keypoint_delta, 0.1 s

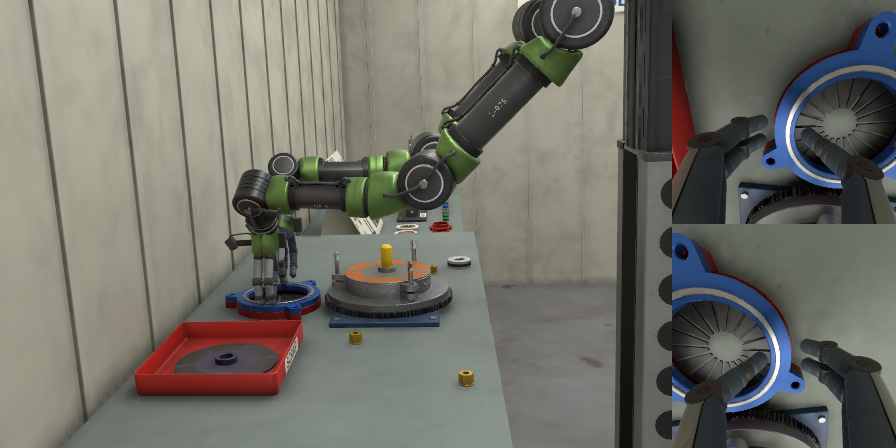R -143 470 1726, 0 100 3, 13 -3 99, 36, tips 0 -27 145, 12 26 146, -12 26 146. L -166 469 1566, -1 100 -3, 14 3 99, 36, tips 0 28 145, 12 -26 146, -12 -26 147. Base. Camera 519, -1 20 98, 100 6 0

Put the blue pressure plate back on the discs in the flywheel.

R499513500499500496500500505t500500500i500500500m500500500 L500514500500500496502500505t500500500i500499500m500500500 B500500500
